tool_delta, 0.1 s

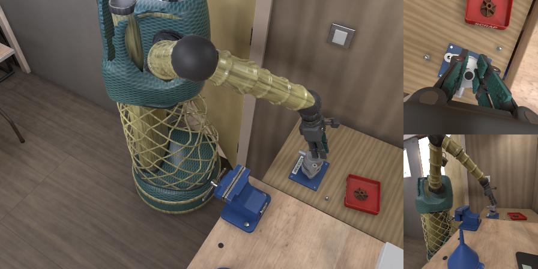R 431 1064 805, 36 91 -18, -45 0 -89, 18. Base. Camera 1199, 0 77 64, 100 0 0

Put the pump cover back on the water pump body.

R498500505500500500482
